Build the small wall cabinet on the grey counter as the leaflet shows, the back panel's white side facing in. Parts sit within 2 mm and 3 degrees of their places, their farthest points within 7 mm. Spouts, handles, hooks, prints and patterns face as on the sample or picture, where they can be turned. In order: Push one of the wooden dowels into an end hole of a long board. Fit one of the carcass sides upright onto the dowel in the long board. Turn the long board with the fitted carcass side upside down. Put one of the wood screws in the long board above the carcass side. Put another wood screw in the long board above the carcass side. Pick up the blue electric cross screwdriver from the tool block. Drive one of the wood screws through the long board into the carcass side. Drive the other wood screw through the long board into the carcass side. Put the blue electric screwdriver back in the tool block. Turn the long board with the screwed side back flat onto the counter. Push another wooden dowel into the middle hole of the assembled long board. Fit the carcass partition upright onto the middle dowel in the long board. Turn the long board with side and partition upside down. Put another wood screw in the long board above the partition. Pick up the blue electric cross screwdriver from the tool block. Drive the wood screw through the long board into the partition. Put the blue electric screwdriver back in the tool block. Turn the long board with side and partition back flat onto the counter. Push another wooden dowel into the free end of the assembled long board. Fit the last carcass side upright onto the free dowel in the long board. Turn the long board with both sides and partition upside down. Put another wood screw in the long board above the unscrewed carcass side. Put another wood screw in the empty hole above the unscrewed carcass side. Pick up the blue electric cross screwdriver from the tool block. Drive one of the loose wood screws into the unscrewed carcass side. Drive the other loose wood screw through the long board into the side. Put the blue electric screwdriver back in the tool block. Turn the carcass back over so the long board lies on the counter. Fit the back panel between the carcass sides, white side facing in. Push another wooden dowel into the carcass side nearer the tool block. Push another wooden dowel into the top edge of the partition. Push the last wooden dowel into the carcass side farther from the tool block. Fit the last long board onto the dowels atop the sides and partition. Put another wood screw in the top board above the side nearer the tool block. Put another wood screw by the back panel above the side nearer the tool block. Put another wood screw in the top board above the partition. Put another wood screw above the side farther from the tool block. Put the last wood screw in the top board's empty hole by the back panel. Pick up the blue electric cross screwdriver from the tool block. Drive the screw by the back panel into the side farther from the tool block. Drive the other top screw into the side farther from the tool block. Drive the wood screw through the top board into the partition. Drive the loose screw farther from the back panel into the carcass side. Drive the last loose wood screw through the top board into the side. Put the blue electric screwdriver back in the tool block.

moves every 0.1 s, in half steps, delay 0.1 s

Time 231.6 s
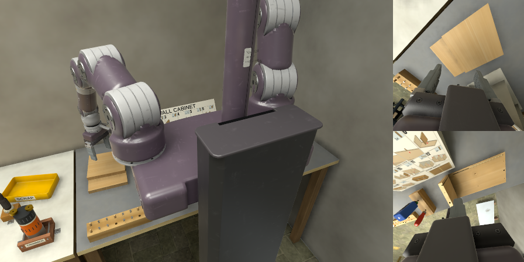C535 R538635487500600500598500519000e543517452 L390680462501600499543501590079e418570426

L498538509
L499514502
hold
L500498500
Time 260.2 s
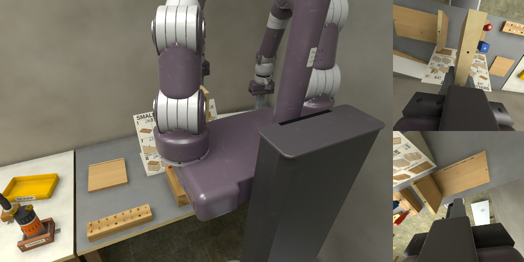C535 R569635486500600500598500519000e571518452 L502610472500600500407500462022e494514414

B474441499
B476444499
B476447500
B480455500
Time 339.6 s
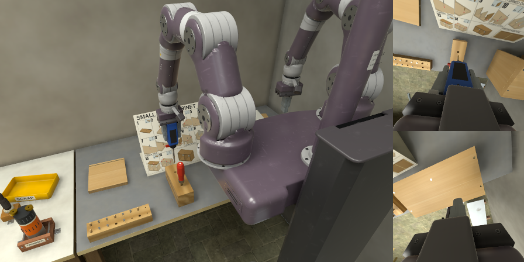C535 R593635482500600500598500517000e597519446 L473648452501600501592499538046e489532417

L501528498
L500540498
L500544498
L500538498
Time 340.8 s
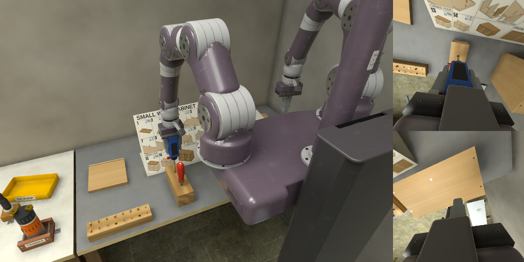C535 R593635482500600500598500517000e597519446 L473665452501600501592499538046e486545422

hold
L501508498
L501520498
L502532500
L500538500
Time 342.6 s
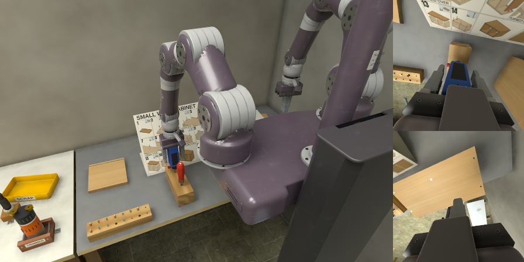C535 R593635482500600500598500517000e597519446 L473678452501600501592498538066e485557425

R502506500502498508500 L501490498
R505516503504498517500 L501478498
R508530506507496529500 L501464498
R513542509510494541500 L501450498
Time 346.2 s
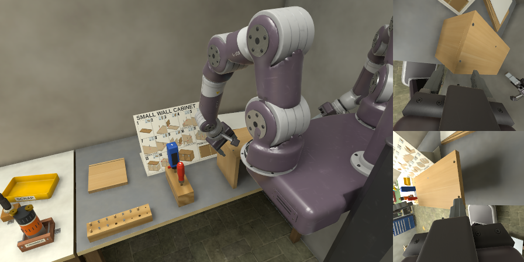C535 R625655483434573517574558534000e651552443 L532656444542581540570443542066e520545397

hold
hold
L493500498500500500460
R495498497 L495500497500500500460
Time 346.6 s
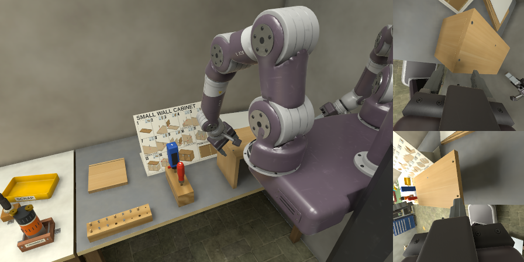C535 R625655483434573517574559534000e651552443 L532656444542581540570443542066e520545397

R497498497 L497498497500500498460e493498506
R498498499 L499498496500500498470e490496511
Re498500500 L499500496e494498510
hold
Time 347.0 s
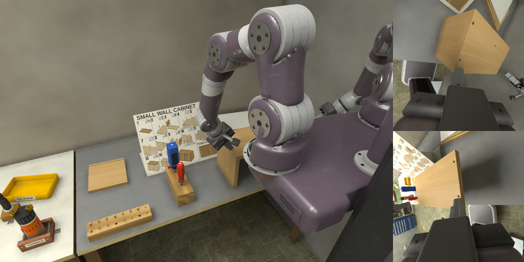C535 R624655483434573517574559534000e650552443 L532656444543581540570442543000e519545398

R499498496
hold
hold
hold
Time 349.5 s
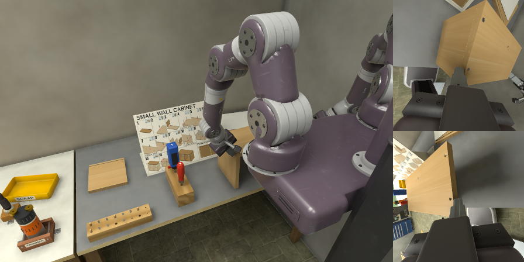C535 R621663483437575520576556532000e648557444 L535665448542583537572445541000e520552404

R482444494488498501500 L508442506491500490500
R480458503479500497500 L504458517482500486500
R475474508470500495500 L502474526473500484500
R474490511466498496500 L503486528471500483500
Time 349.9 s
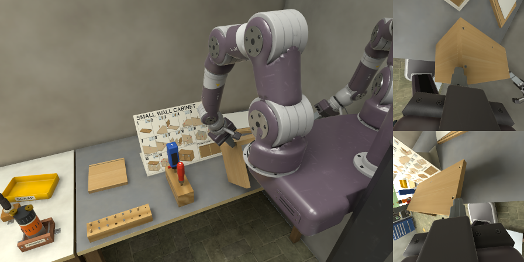C535 R621652484440579514579556527000e646546444 L534655448545584530571446546000e519542406

R475498508468498496500 L502492526473500482500
R480500501477500498500 L506494517480498486500
R484498494485500500500 L508494506489498490500
R486496487493500504500 L511492501
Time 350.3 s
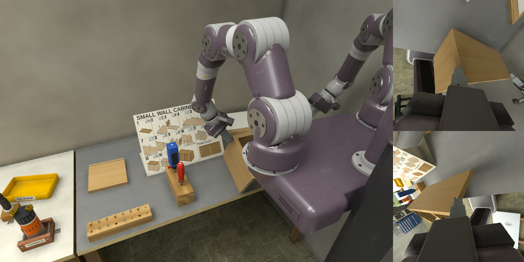C535 R618651489446584497583554515000e642546452 L532654453551585512567452557000e516543415

R486496485495500505500
hold
hold
hold
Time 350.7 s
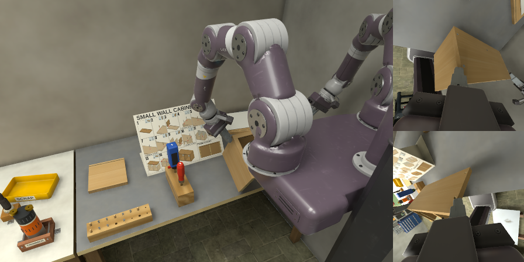C535 R618651488446584496583554514000e642546452 L532654453552585511566452558000e515544416

R483502492 L510496506
R483506496 L508500508
R480510501 L506504515
R479514507 L503508522
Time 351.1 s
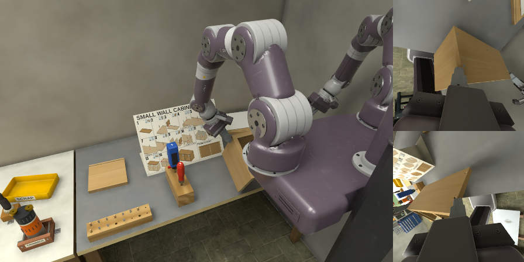C535 R618652489446584496583554514000e642547453 L532655454552585510566452558000e515545416

R478516510 L502512522
R478518510 L502512524
R476518512500500506500 L501510529
R475518517502500508500 L500512531505498495500
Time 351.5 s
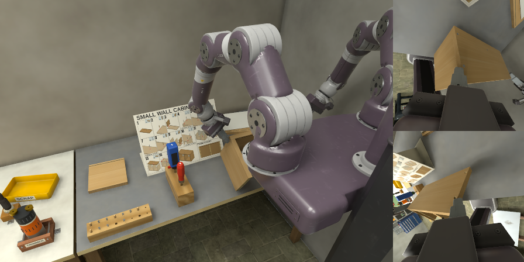C535 R616656494446584495583554514000e641552456 L530659459552585510566452558000e514550419

R471516526508500508500 L495512538510500498500
R468518535513500511500 L491516548515500500500
R465520540518500514500 L491518554519500503500
R467522539522500515500 L491520556522498505500
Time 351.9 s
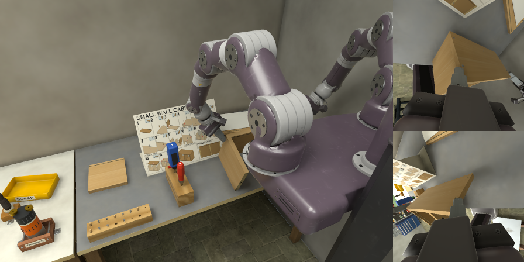C535 R613660502444583501581555518000e640559459 L527663467551585515567450555000e513557421

R468528535524500515500 L492524551524498504500
R469532526524500515500 L494528543526500504500
R476532512520498514500 L499530529523500502500
R482530501515498511500 L504530516519500501500
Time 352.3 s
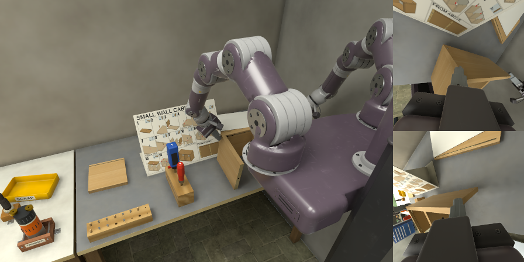C535 R609667513438577517578556528000e639569459 L523669478546584528570446547000e513565422

R484522496508498508500 L508520506
R488512493 L508510500506500499500
R489502490500500506500
hold
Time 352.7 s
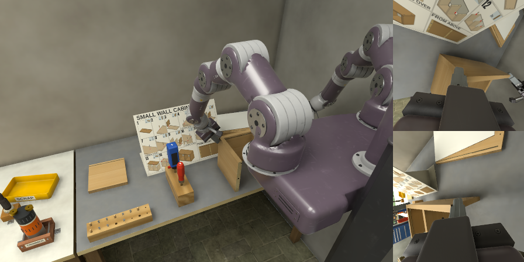C535 R609672514435573522575556534000e640576458 L522675480544583535571444543000e513570421

hold
R492502494 L504500499
R499502494 L499500496
R509502494496498501500 L493500489
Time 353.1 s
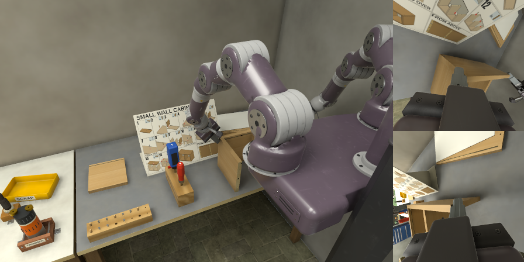C535 R609672514435572523575557533000e640577458 L522675479544583535571444542000e513571421

R517504487494498500500 L490502478504500499500
R526502463486500495500 L503500454509500502500
R531500434480500493500 L520498431516500504500
R535500417475500490500 L528498417518500508500
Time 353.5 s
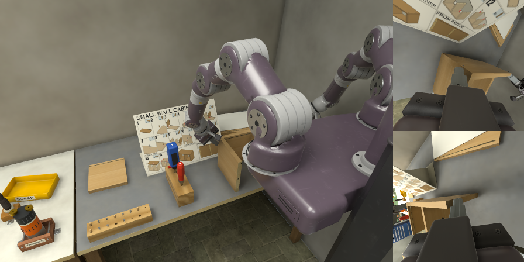C535 R612673511435574518575558530000e642576458 L521675475544581538571443541000e512570418

R531502412472500488500 L532500414518500508500
R509502419475500490500 L528502429514502505500
R479504433482500492500 L520504450511502503500
R446504448 L510506473e503500489
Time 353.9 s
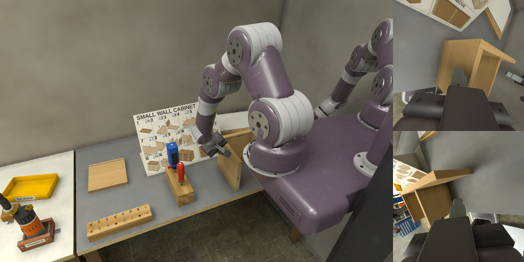C535 R618674494441580504579558519000e644569457 L527675458540578548574442533000e516566406

R421502458496498499500
R412502462 L499504496
R412504462 L499504496
R414500462 L501502496
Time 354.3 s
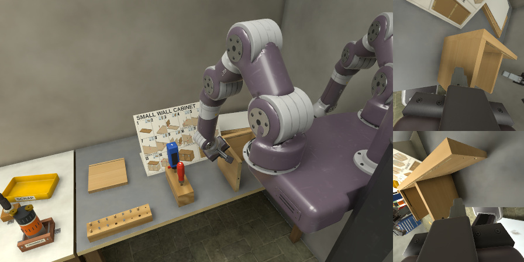C535 R602676485442582500580557517000e634567455 L528677455539577550575441531000e516567404

R416500461500500500500 L503502497
R425500465 L504502499
R438500474 L507500502
R456500482 L514500505
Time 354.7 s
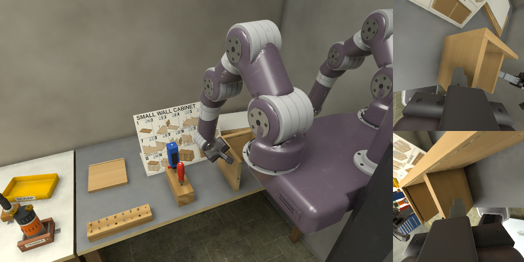C535 R584676477443582499581557517000e622566451 L529677455539577550575441531000e516568404

R474498488 L520498505
R484496494 L519498503
R486496493 L517498504
R486496493500500502500
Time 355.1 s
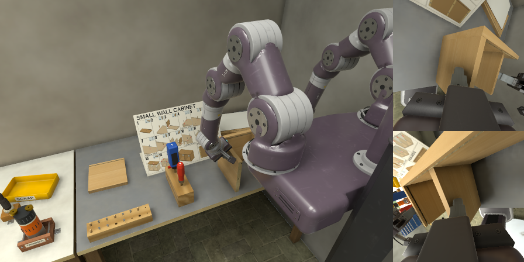C535 R578677475443582500581556517000e617566449 L531678456539577550575442532000e519568405

hold
hold
hold
R490492494 L513492503
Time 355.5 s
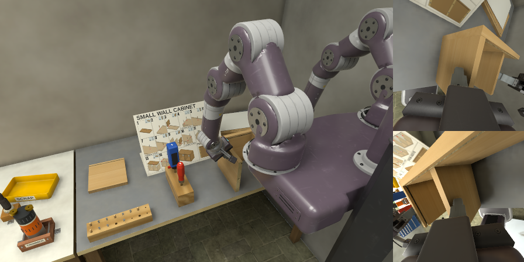C535 R577677475444583500581555517000e616565449 L531678456538578550576443532000e519567405

R490484492 L515484500
R491470488 L516470498
R491460482495500503500 L517460494499500494500
R493458479488500501500 L518458491492500492500
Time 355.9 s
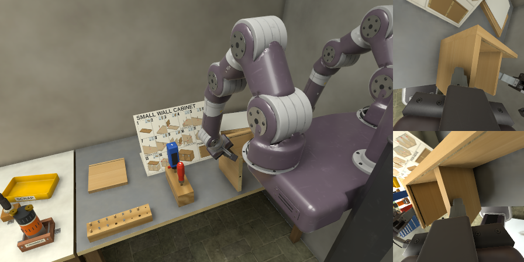C535 R577673474444583500582555517000e616562448 L532674456538578549576443532000e520564404

R493462479481500499500 L518460489484500487500
R492476484474500496500 L517474496478500485500
R490488486470502495500 L516486498475500484500
R491494488476502496500 L513490501482500486500
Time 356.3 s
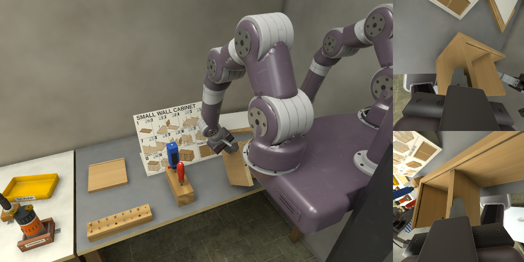C535 R578667471448585488585553510000e615555451 L533668453542583538572445541000e519556407

R490492492485500500500 L515494500489500490500
L514496499
hold
R490492492
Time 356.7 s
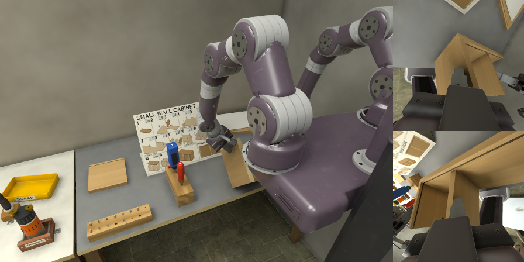C535 R578667471452585481586550506000e614555454 L533667453544584531571446545000e517554411

hold
hold
R490496492497502505500
hold
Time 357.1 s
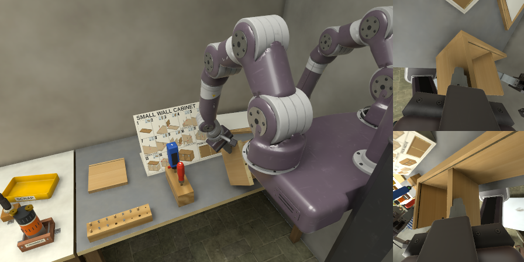C535 R578666471451585482586550506000e614554454 L533667453544584531571446545000e517554411

L513496503
R491500488 L515500502
R488506493 L512506505503500495500
R486512501 L510510514505500495500e496518516
R481516515499502504500 L503510530507500496500e492520525
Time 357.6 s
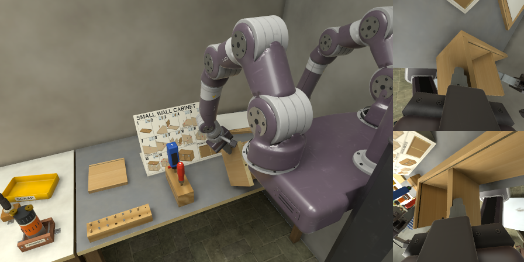C535 R578667471451585482586551506000e614555454 L533669452544584531571446545000e517555411

R478522526500502506500 L500514541507500496500
R473526534501500504500 L498520548506498499500
R474530535502500501500 L496522550506498499500
R475532533503500503500 L498524548508500498500
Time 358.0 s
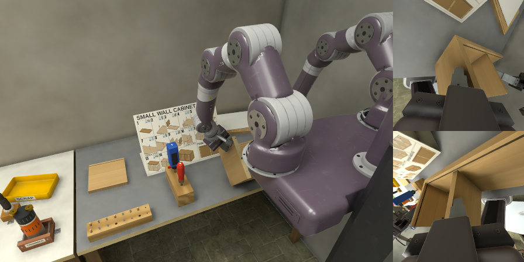C535 R575669480449584483585552506000e613560457 L530671461544583535571444543000e515559415

R478534528503500503500 L499526546508500500500
R480536526503500503500 L500526541509500502500
R477526533505500505500 L497518544511500501500
R478522528505500505500 L498516540510500499500
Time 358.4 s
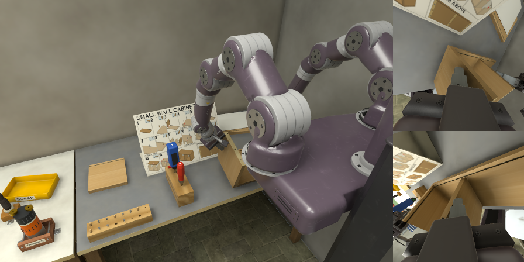C535 R571676489448584486584553508000e612569460 L526677470542582538573444540000e514568418

R479522524 L498516532510500498500
R480522519503502505500 L499514527507500496500
R482520517503502505500 L500512523507500496500
R484520517 L502512522
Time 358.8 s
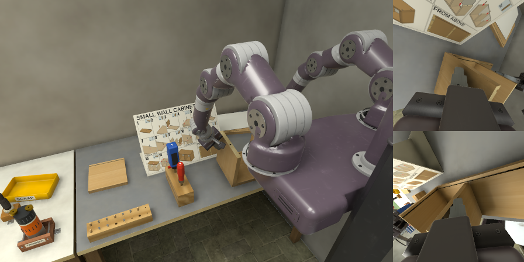C535 R569681495448584488584554510000e611577462 L524682477540581542574444537000e514575420

R485518514503502503500 L502512522505500497500
R486514512 L502508518505500497500
R490512509 L503502512505500497500
R494514508 L501504506
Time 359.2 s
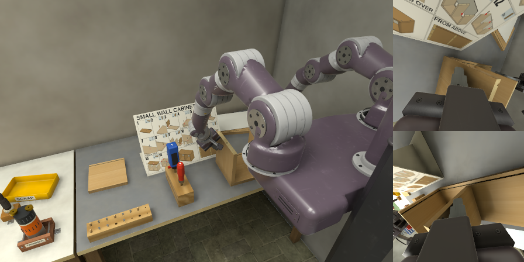C535 R568684499447584490583554511000e611583462 L522686481540580545574443536000e514581420

R498512509 L497502505
R502508510 L492500502
R509498510502500501500 L485494498
R517486508 L482486494
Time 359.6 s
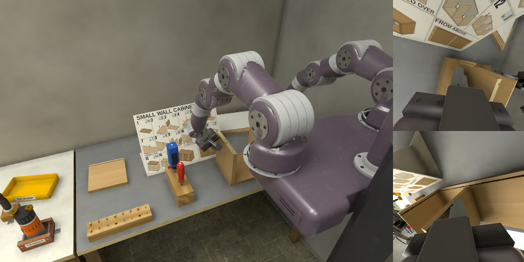C535 R568685501446584489583555510000e611585463 L521686481541579545574442535000e512582420

R517480502 L487480491
R512482499 L494482491
hold
hold
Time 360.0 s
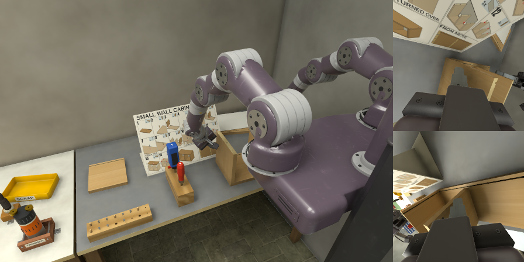C535 R571683502446583490583555511000e613582463 L518683481541579546573442535000e510580419

hold
hold
R503490497 L499490496
R505482497 L498482492
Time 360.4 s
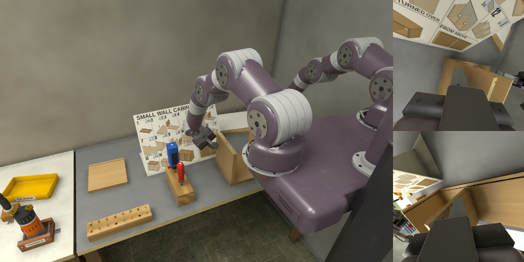C535 R571683502446583490583555511000e613582463 L517683481541579546573442535000e510580419

R505486497 L499486494
hold
L501498498
hold
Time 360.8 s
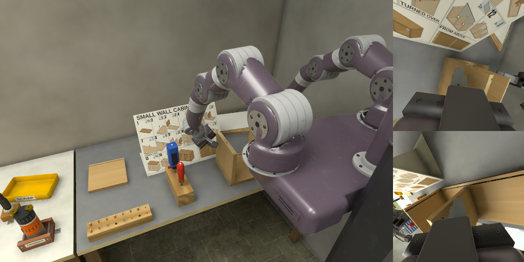C535 R572680502446583490583555511000e614580464 L517681480541579546573442535000e510577419

R501494498 L499494496500500500520
R509476496 L493478489
R521456493501500496500 L484456479499500502500
R535442485503500489500 L471436468497502505500
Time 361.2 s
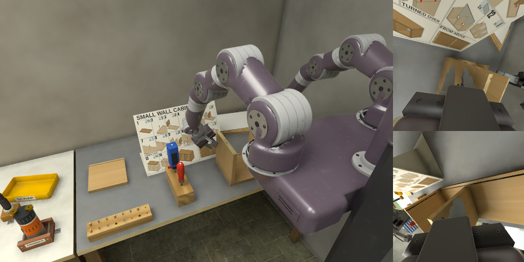C535 R573679502446583490583555511000e614578464 L516679479541579546573442535020e510575419

R551432475504498483500 L460426454493502506500
R569424462504498476500 L446420441490502509500
R581424453505498472500 L436420436488504511500
R588422449506496467500 L429422429487504514500
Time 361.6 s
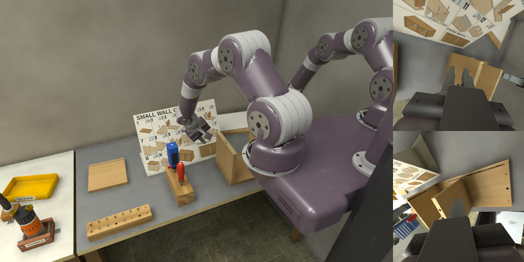C535 R584665497456590493589544512000e617558461 L507665471537583542576447537020e506558414

R590420448506496466500 L425428424485504514500
R588420449506496466500 L422444421485504512500
R587424451506496466500 L415462418485502512500
R579430455504496468500 L408480412485502514500
